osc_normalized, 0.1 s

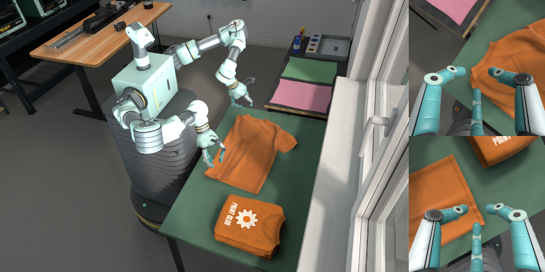R 449 -214 121, 35 -20 -92, -82 -54 -19, 37, tips 0 -26 146, 23 13 146, -23 13 145. L 447 221 122, 31 34 -89, 88 -45 14, 49, tips 0 32 146, 28 -16 147, -28 -16 147. Base. Camera 842 -1000 1094, -35 64 -68, 91 40 -9

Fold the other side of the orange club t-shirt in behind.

[0.036, -0.002, 0.003, -0.005, 0.015, -0.003, 0.41, 0.000, 0.000, 0.000, 0.000, 0.000, 0.000, 0.000, 0.000, 0.000, 0.048, -0.015, 0.006, 0.013, 0.008, -0.067, 0.31, 0.000, 0.000, 0.000, 0.000, 0.000, 0.000, 0.000, 0.000, 0.000, 0.000, 0.000, 0.000]
